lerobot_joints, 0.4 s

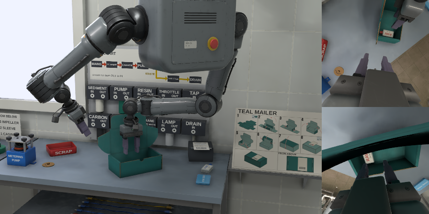R joints 7 -4 -33 80 -22 -88 60, 388 14 104, 0 0 -100, -7 -100 0, 45. L joints 33 40 -41 83 -78 -14 18, 468 203 202, -1 -47 -88, -100 2 0, 40. Torso joints 692. Base. Camera -1215 852 731, 83 -51 -23, -53 -85 1
{"right_j1.pos": 7.2, "right_j2.pos": -3.8, "right_j3.pos": -33.4, "right_j4.pos": 80.3, "right_j5.pos": -22.4, "right_j6.pos": -88.2, "right_j7.pos": 59.8, "right_grip.pos": 48, "left_j1.pos": 33.2, "left_j2.pos": 40.1, "left_j3.pos": -41.0, "left_j4.pos": 83.0, "left_j5.pos": -77.7, "left_j6.pos": -13.6, "left_j7.pos": 17.6, "left_grip.pos": 42, "t1.pos": 691.9, "forward.pos": 0.0, "left.pos": 0.0, "turn_left.pos": 0.0}

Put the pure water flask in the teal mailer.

{"right_j1.pos": -6.1, "right_j2.pos": 2.6, "right_j3.pos": -24.7, "right_j4.pos": 97.4, "right_j5.pos": -22.3, "right_j6.pos": -90.5, "right_j7.pos": 59.4, "right_grip.pos": 66, "left_j1.pos": 33.2, "left_j2.pos": 40.1, "left_j3.pos": -41.0, "left_j4.pos": 83.0, "left_j5.pos": -77.7, "left_j6.pos": -13.6, "left_j7.pos": 17.6, "left_grip.pos": 42, "t1.pos": 691.8, "forward.pos": -0.1, "left.pos": 0.0, "turn_left.pos": 0.0}
